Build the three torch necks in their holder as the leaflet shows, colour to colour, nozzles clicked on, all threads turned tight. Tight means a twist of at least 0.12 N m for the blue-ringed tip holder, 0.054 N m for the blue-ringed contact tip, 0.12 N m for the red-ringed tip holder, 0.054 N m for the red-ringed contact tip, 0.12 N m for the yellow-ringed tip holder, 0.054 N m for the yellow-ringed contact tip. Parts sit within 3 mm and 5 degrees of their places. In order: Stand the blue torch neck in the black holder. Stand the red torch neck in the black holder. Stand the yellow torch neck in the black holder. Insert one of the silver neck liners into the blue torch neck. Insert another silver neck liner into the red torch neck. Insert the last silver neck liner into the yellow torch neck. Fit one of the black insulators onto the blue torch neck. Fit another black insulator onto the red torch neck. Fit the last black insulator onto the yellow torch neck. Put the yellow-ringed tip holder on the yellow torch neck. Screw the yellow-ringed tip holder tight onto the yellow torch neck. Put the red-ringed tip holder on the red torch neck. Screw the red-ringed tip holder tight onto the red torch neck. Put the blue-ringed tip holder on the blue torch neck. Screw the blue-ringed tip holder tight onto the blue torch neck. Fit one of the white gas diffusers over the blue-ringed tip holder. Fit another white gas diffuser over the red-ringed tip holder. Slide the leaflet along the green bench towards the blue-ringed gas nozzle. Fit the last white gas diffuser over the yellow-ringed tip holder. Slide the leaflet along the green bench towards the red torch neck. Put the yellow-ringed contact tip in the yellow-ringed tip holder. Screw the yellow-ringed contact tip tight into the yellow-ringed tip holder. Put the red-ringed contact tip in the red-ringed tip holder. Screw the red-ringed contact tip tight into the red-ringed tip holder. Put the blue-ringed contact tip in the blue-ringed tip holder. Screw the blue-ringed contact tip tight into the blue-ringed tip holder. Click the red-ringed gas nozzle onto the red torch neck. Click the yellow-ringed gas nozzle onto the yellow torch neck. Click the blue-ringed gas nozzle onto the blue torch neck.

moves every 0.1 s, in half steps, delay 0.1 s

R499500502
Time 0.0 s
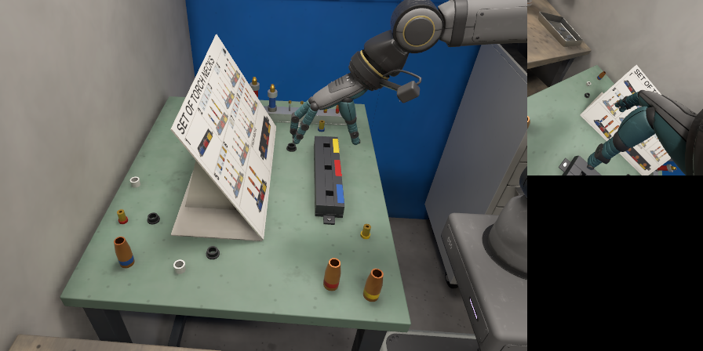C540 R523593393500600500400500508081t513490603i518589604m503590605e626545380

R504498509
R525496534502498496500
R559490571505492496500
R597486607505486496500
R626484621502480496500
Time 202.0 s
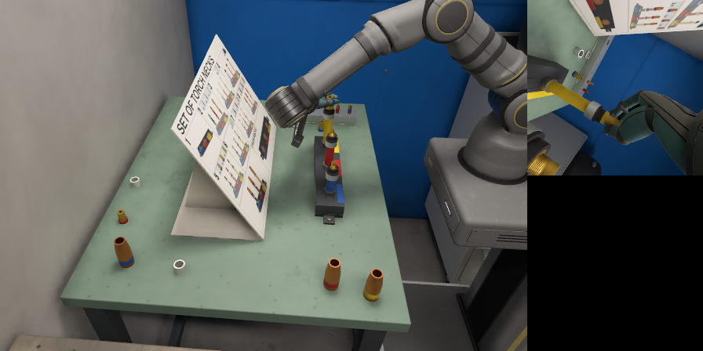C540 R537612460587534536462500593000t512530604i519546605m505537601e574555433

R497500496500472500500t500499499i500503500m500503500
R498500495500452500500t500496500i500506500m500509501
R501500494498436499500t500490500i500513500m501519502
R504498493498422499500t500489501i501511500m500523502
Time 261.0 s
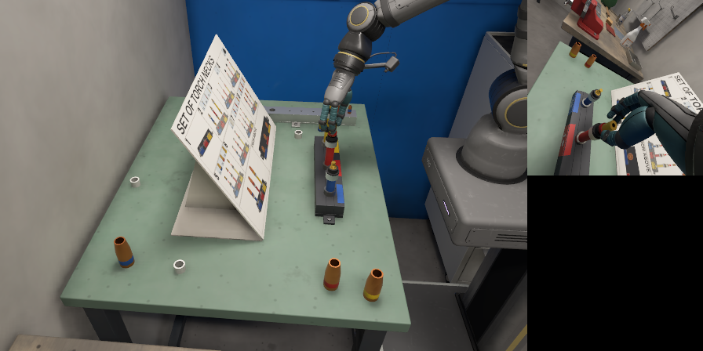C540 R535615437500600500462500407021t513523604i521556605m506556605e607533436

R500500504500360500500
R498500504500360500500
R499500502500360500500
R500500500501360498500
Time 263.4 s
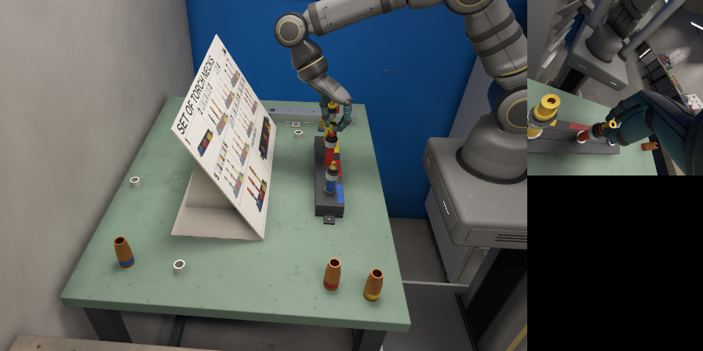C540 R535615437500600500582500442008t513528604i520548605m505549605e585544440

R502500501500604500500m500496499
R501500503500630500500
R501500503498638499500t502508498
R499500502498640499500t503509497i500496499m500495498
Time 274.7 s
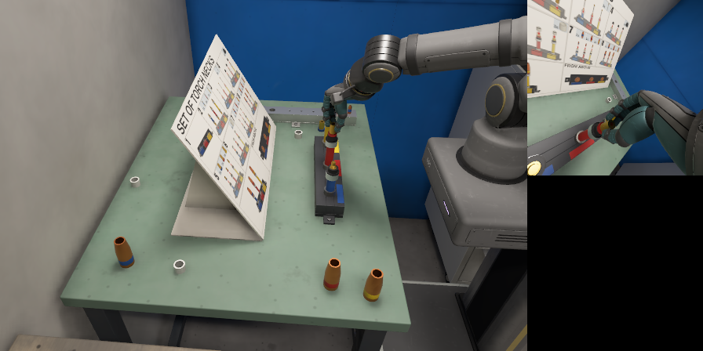C540 R535614437500600499437501578020t512523605i520555606m505555605e623541393

R502504501499380502500
R501506503500390500500e525454643
R500508504503396499500
R500506504503400499500
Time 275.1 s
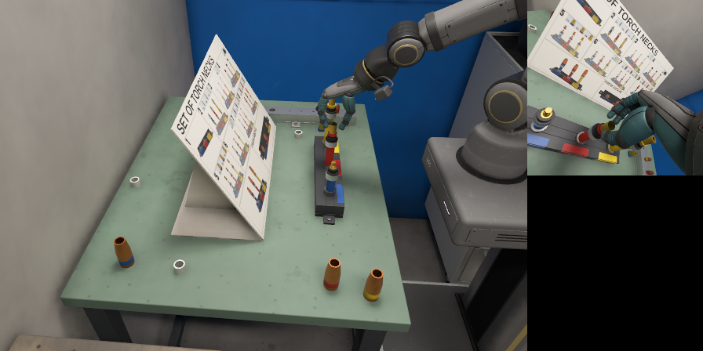C540 R535614437500600499405501530021t512523605i520556606m505556605e629531418

R500506504500396500500
R500502504500386500500
R497500505499376502500
R495498504499366502500
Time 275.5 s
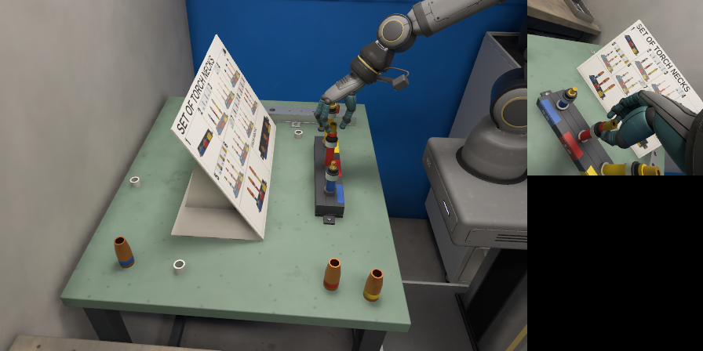C540 R536615437502600500408501462021t512523605i520556606m505556605e623530430

R495498504499362502500
R498498504499360502500
R498500504499360502500
R501500503498360499500
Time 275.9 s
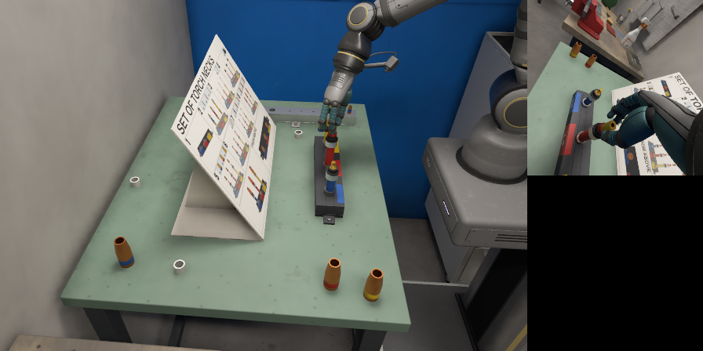C540 R535615437500600500462500407021t512523605i520556606m505556605e607533437

R499500502498360499500
R499500502500360500500
R499500502500360500500
R499500502500362500500
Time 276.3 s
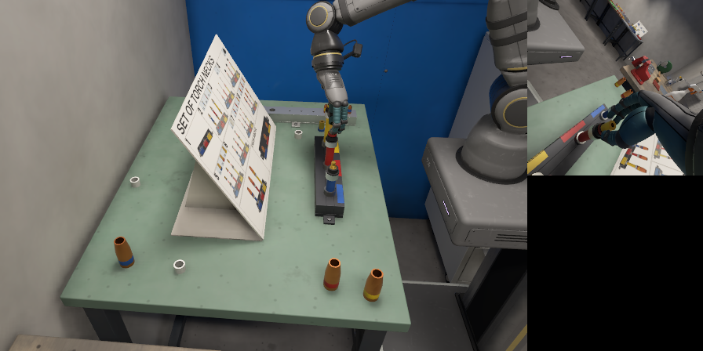C540 R535615438500600500541500409021t512523605i520556606m505556605e592540441

R499498502501382498500
R498498499501424498500
hold
R500500500500490500500
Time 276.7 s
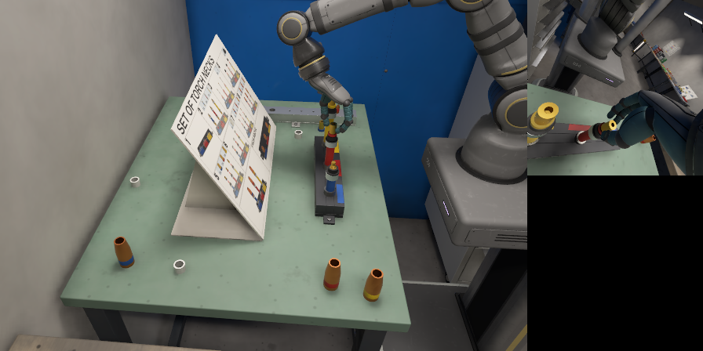C540 R535615437500600500581499442021t512523605i520556606m505556605e585544440

hold
hold
Rt501503500i500496500m500498500
Rt501506500i500494500m500495500
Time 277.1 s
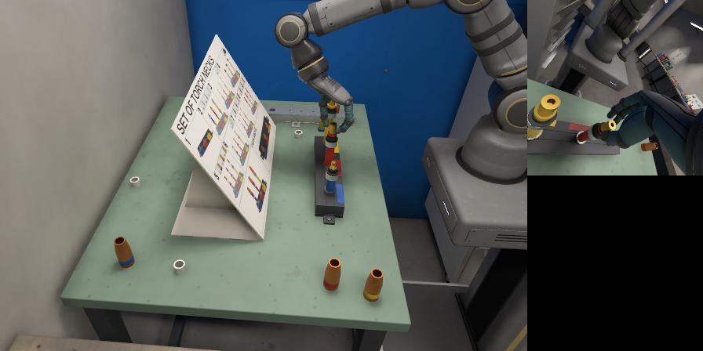C540 R535615437500600500582500442018t512524605i520554606m505555605e585544440

Ri500493500
Rt500505500i500493500m500495500
Rt500505500i500493500m500495500
Rt500499500i499498499m500495500
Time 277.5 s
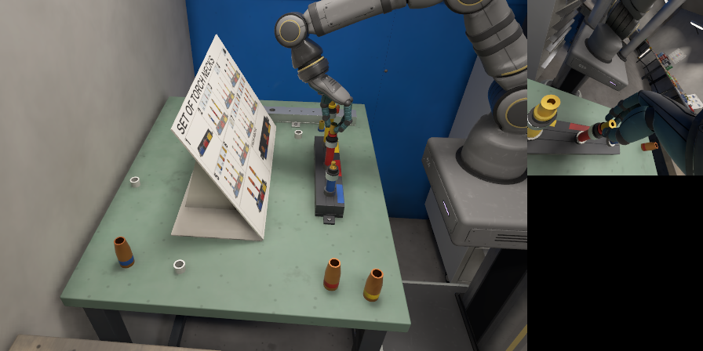C540 R535615437500600500582500442008t513528605i521548607m505549606e585544440

Rt500503499i499496499m500499499
Rt501508497i499496498m500499498
Rt501513496i499494498m500497498
Rt501513496i498493498m500496498
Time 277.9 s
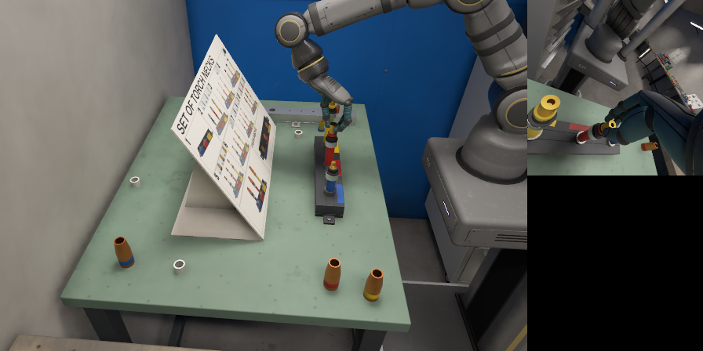C540 R535615437500600500582500442007t512529604i521547606m505549605e585544440

R500498500500504500500m500495498
R500500500500540500500
R501500503500582500500t502511497
R501500503500620500500
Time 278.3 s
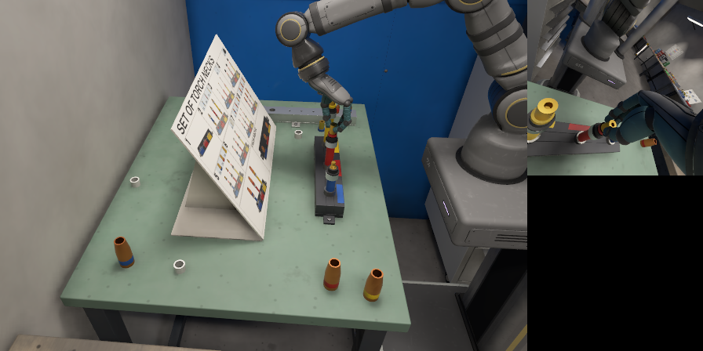C540 R535615437500600500564500423007t511529604i520547606m505549605e587543441

R501500503500634500500
R500500500500640500500
R500500500500640500500
R499500502500640500500
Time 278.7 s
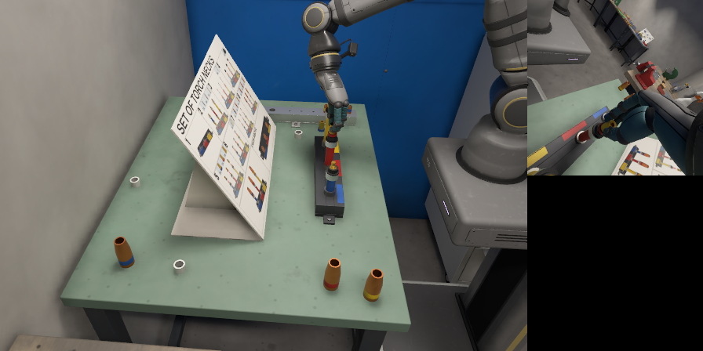C540 R535615437500600500500500400007t511529605i520547606m505549605e599536440

R501500503499640502500
R501500503499640502500
R502500501499640502500
R502500501500636500500t504512496
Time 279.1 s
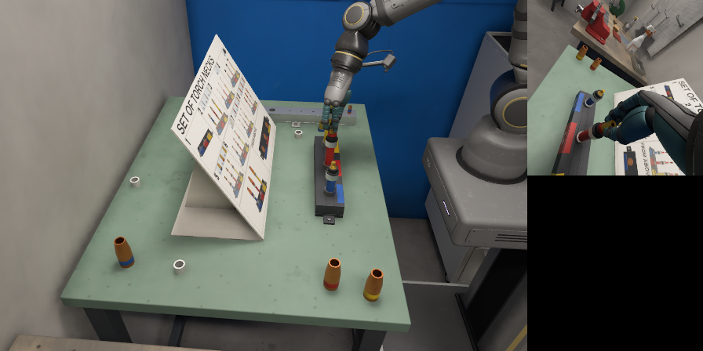C540 R535615437500600500428500431007t511529605i520547606m505549605e616531433

R500500500500630500500
R499500502500620500500
R497500501501610503500e543504442
R498498499501602503500
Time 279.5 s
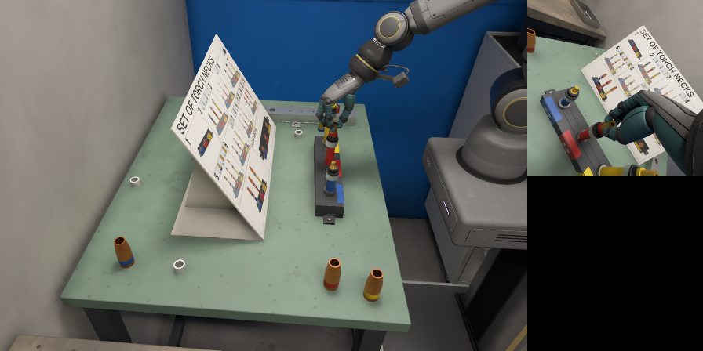C540 R535615438501600499400501495007t512529605i520547606m505549605e628530426

R496498498502600501500
R496498498500602500500
R497498501500608500500e474546356
R497500501500620500500
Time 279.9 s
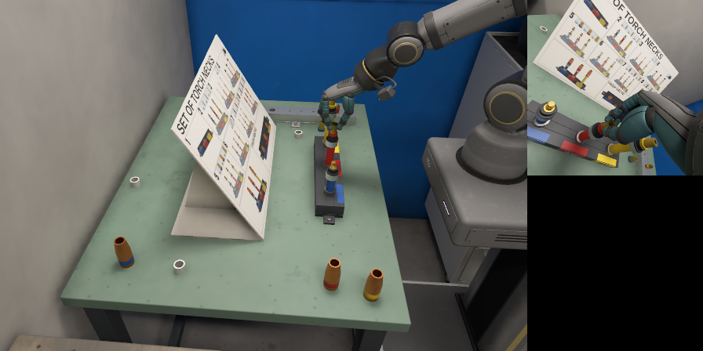C540 R535614437500600499414500550007t513529604i520547606m505549605e627534408

R499502502501630498500
R498506499501638498500
R499506502501640498500
R499504502500640500500
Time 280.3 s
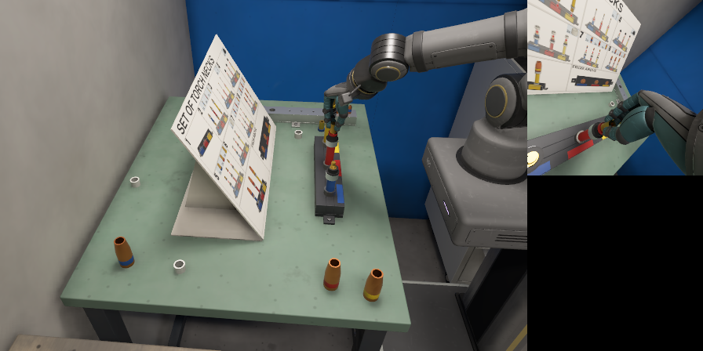C540 R535615437500600500472500596007t513529604i520547606m505549605e616549385

R499502502500640500500
R500502500500640500500
R500502500498626499500
R499500502498586499500
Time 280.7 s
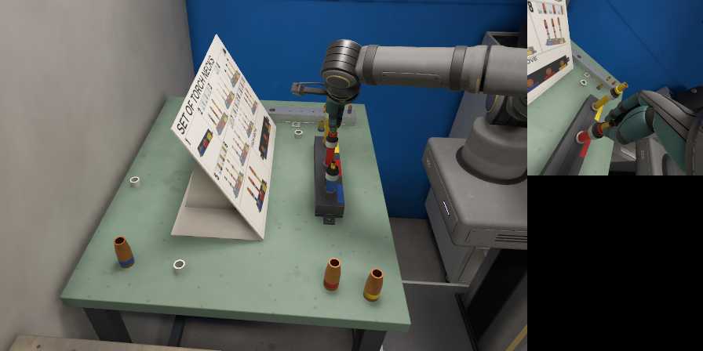C540 R535615437500600500549500587006t513529605i520547606m505549605e596562381

R499500502498544499500
hold
hold
hold
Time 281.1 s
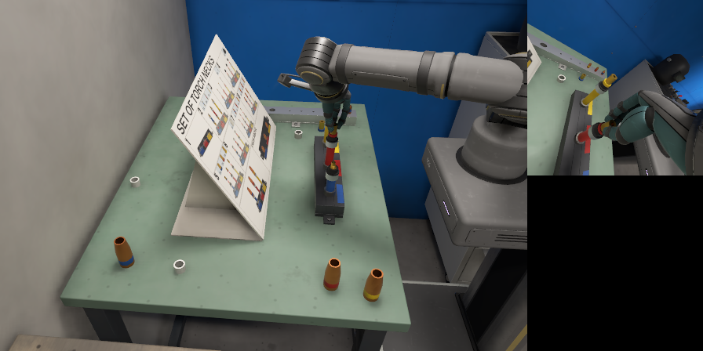C540 R535615437501600500565499576006t513529604i520547606m505549605e591564383

R499500502497454501500t502507498i499495498m500497499
R499500502497410501500t500502500i500499500m500499500
R502498501497372501500t500499500i500501500m500501500
R503498499499360502500t499499500i500501500m500502500
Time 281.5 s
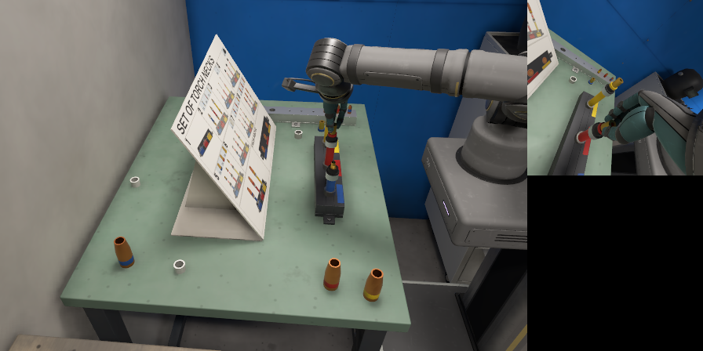C540 R535615437500600499533500594008t514528605i521549607m505549605e600559381

R502498501500358500500t499498500i499502500m500503500
R500498500502358501500t499498499i499502499m500504500
R501498503502358501500t499494499i499508499m500507500
R502500501499358502500m500505500
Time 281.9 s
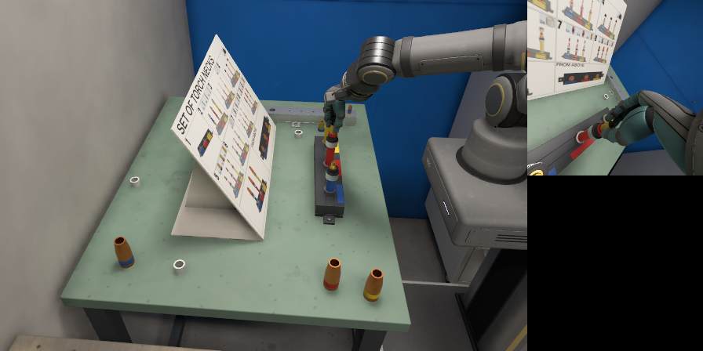C540 R535614437500600500446500584018t513524604i520554606m505555605e619545388

R502502501500368500500t500497500i500505499m500502500
R502506501500380500500i500501500
R499506502500390500500t500501500e522454644
R501508503500396500500
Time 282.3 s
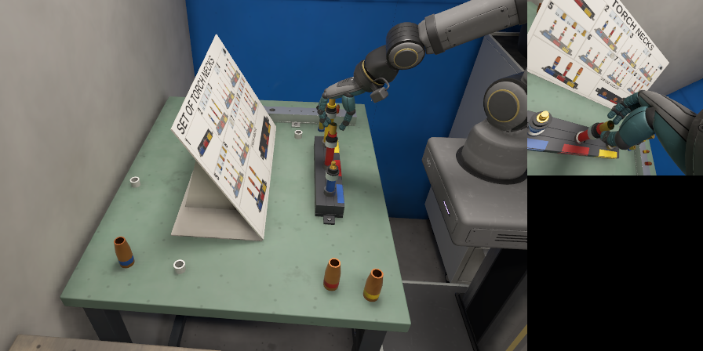C540 R535614437500600499407500537022t513522604i520557606m505556605e629532413

R500506504500398500500
R500506504501394498500
R497502505502386501500
R495500504501376503500
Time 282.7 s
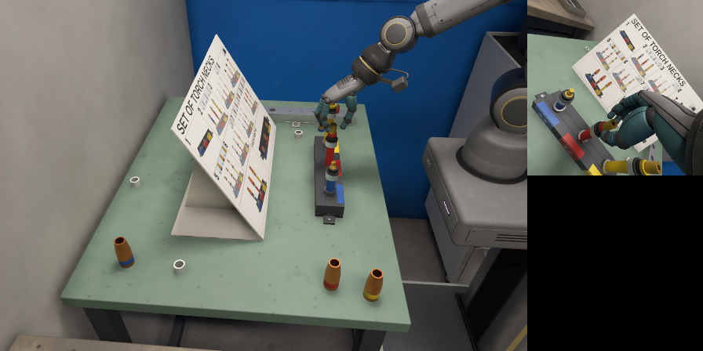C540 R536615437502600500402502478021t513522604i520556606m505556605e626530428

R495498504498368504500
R498498504499362502500
R498498504499360502500
R498498504500360500500
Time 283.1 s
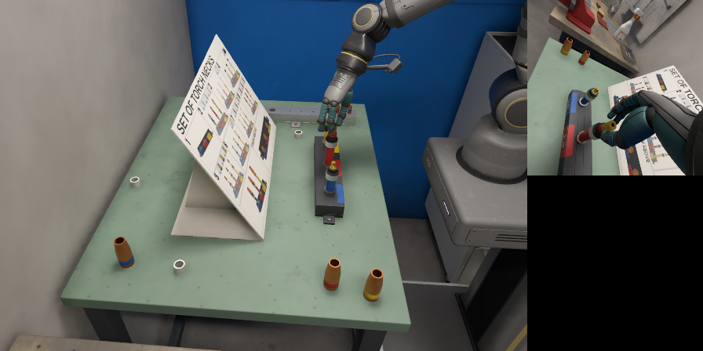C540 R535615437500600500453500412021t513522604i520556606m505556605e611531435

R498498504500360500500
R499500502500360500500
R501500503498360499500
R499500502499360497500
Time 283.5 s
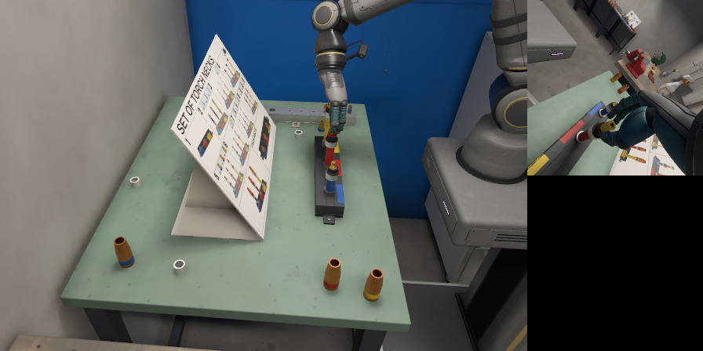C540 R535615437499600500522500402021t513522604i520556606m505556605e595538440

R499500502501360498500
R498500499500382500500
R500500500500424500500
R500498500
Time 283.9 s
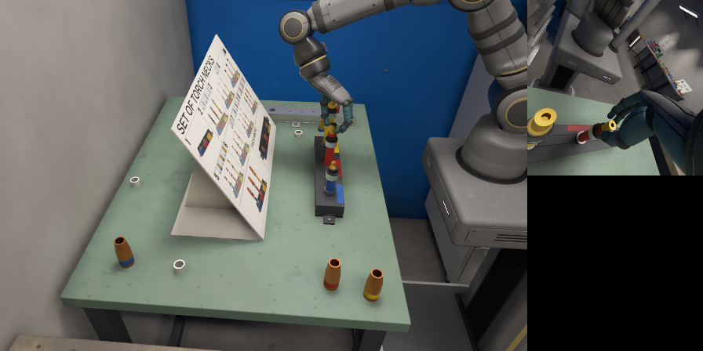C540 R535615437500600499579500439021t513522604i520556606m505556605e585544440

hold
hold
hold
Rt500501501i500497500m500499501
Rt500504501i500494500m500496501
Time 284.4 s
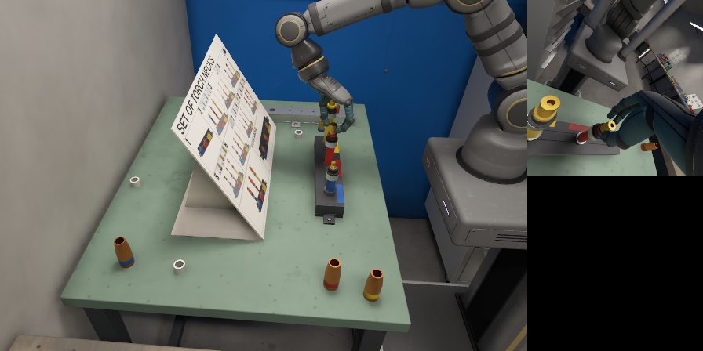C540 R535615437500600500582500442020t513523605i520555606m505555605e585544440

Rt500504500
Rt500506500i500494500m500494500
Rt500506500i500494500m500494500
Rt500505500i500494500m500494500
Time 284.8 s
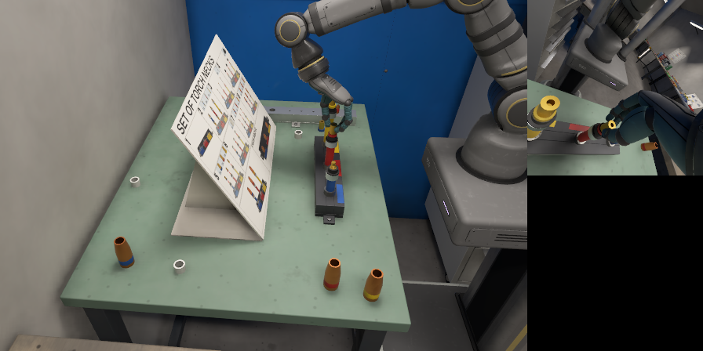C540 R535615437500600500582500442009t513527605i520549606m505549606e585544440

Rt500503499i500497499m500498499
Rt501507497i499497498m500497498
R499500502500504500500t501509497i499497498
R499500502500540500500t501510497i499496498m500496498
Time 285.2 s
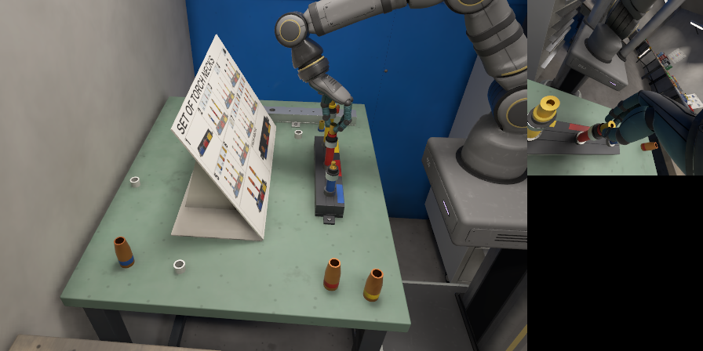C540 R535615437500600500581500442008t513528605i520548606m505549606e585544440

R501500503500584500500t501509498
R501500503500622500500
R502500501500638500500
R502500501500644500500
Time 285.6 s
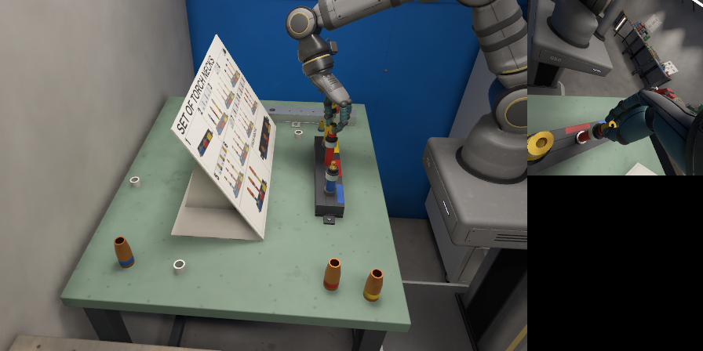C540 R535615438500600500538500408008t512528605i520547605m506549606e592539441

R500500500500644500500
R501498503498644499500
R501500503498644499500
R501500503499644502500
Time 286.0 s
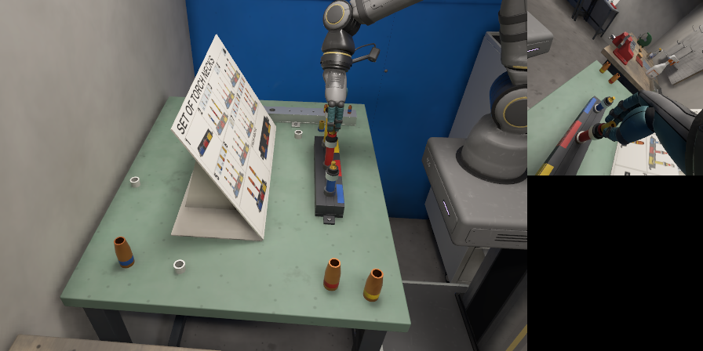C540 R535615437501600500458500409008t512528605i520547605m506549606e607532437

R502500501500644500500
R502500501500638500500
R500500500500632500500
R500498500501622503500e560504439
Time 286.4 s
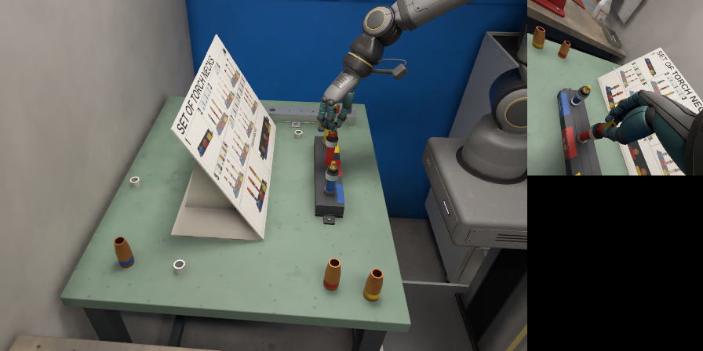C540 R536615438502600499403502476007t512528605i520547605m506550606e624530430

R498498499501610503500
R496498498501602503500
R496496498502604501500t503508498i500497500m499494498e499528372
R496498498502612501500
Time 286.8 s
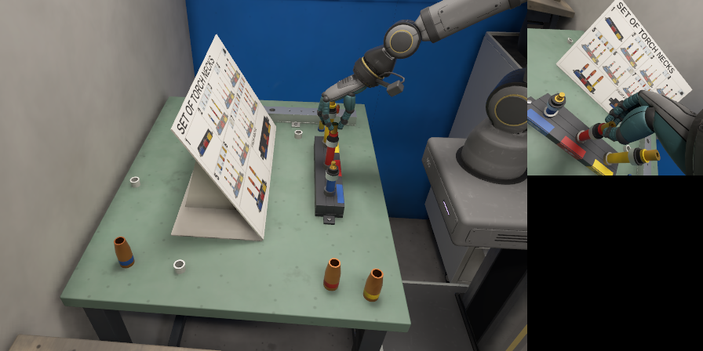C540 R535614437500600499404500528008t512528605i520547605m506550606e629532416

R499500502501624498500
R499506502501634498500
R499506502501640498500e419616347
R499506502500644500500
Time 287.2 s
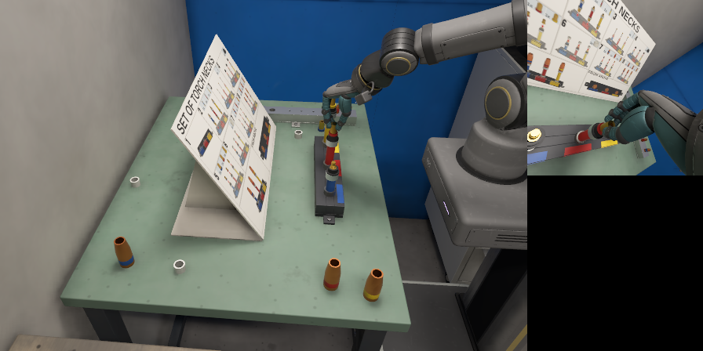C540 R535614437500600500456500590007t512529605i521547606m505549606e621545388

R500506500500624500500
R499504502500580500500
hold
hold
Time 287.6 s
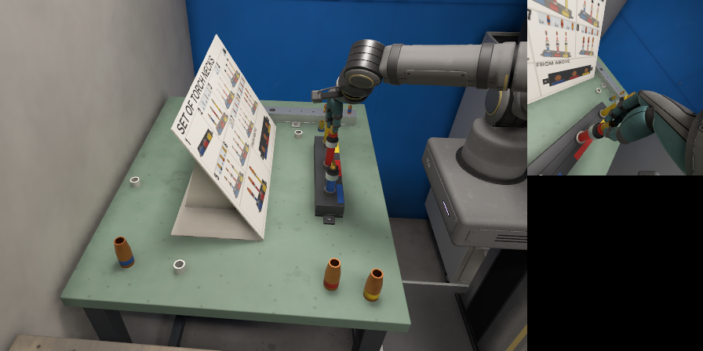C540 R535615437500600500499500600006t511529605i521546606m505549606e609558379

R502500501498502499500
Rt505508498
hold
hold
Re504480514
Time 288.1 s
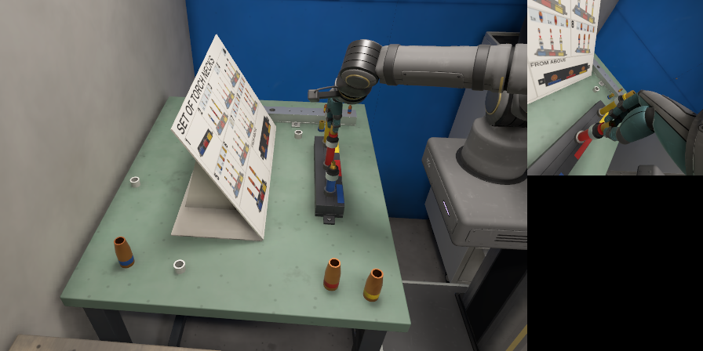C540 R535615437500600500501500600006t511529605i521546606m505549606e608558379

Re508460532
Re509442546
Re509438555
R499502502t504507498e507442558
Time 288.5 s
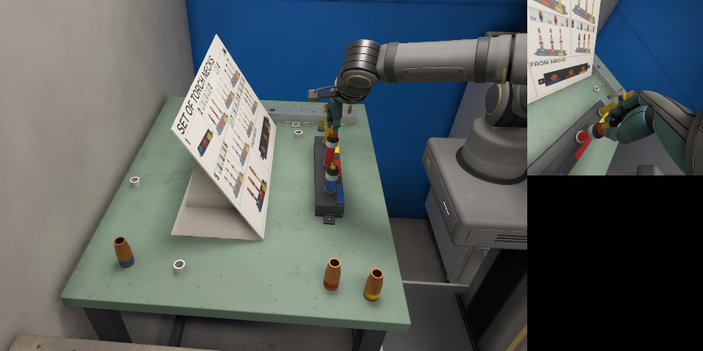C540 R535615437500600500501500600006t511529605i521546606m505549606e609551384

R499502502499490493500t502503499i499499499m500498499e502456551
R496502503500480487500t500499500i500501500m500501500
R496504500503466474500t500499500
R494504499505452462500t500498500i500502500m500502500
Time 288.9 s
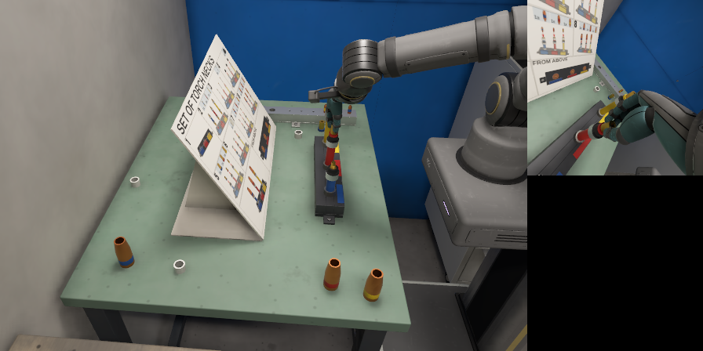C540 R535615437505600500494500600008t511528605i521547605m505550606e609545391

R494506499510440453500t501498500i500503500m500502500
R494504499515432447500t501496500i500506500m500505500
R495504497521430448500t501491500i500513500m500509500
R496504495528428449500t501493500i499510500e496504495
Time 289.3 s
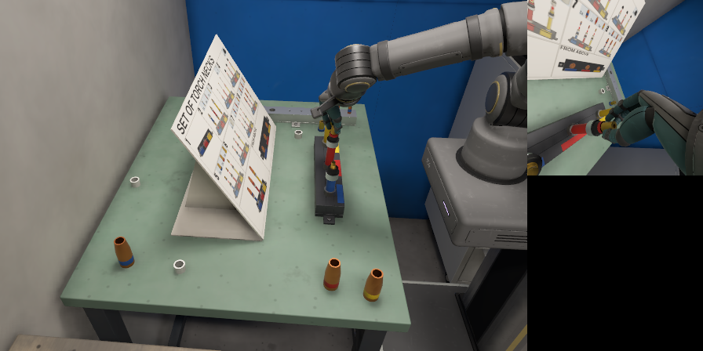C540 R535616437532594515457500590019t512523605i521554606m505555606e606545393

R497506494533428452500t501496500m500504500
R497506494538426455500i500501500m500501499
R499506493543426459500
R499506493547426464500
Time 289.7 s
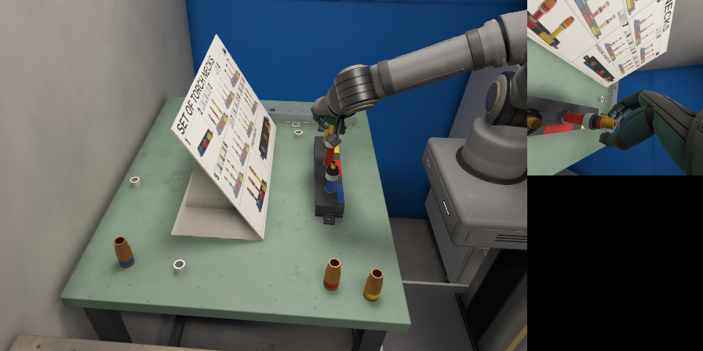C540 R535616437541577549424500565028t512519605i520559606m505559605e608546390

R503508495551428469500e544520465
R503508495553428474500t500501500
R505508496553432481500
R506508497551436487500
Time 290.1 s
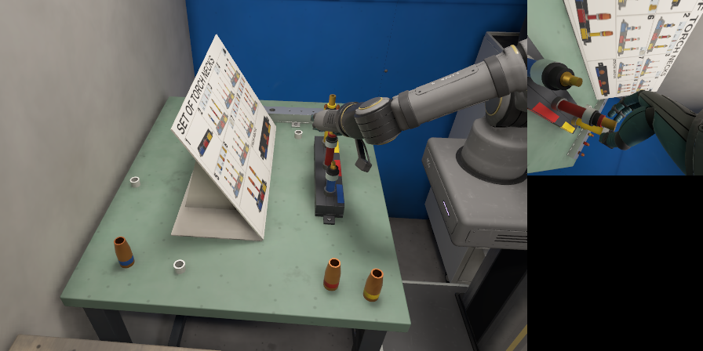C540 R535616437524551583404500528027t512519605i520559606m505559605e616550383

R506508497545442493500
R505506498539450496500
R504506500532458499500
R504504502527466501500
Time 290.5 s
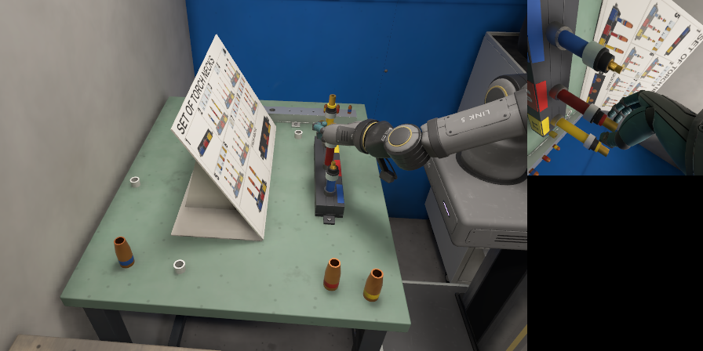C540 R535617437501531595400500501027t512520605i520559606m505559605e627561374

R503504504520474502500
R503502504515482501500
R500502504509488500500
hold
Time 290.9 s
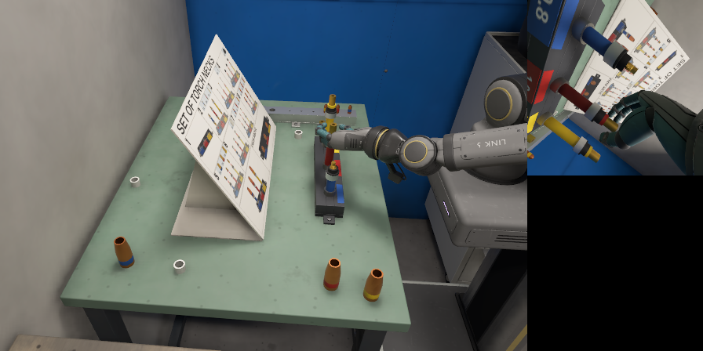C540 R535617437485518597401500485027t512520605i520559606m505559605e633572369

hold
hold
R499500502t500503500i500497500m500499500
Rt500506500i500494500m500495500
Ri500494500
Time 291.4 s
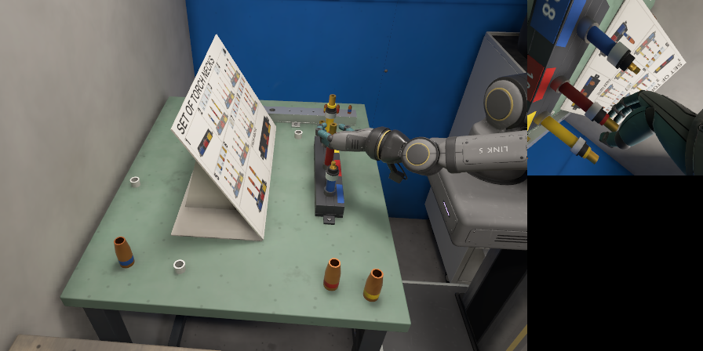C540 R535617437484518597401500484023t513522605i520557606m505558605e634573369

Rt500505500i500494500m500495500
Rt500505500i500494500m500495500
Rt500505500i500494500m500495500
Rt500501499i499499499m500495500
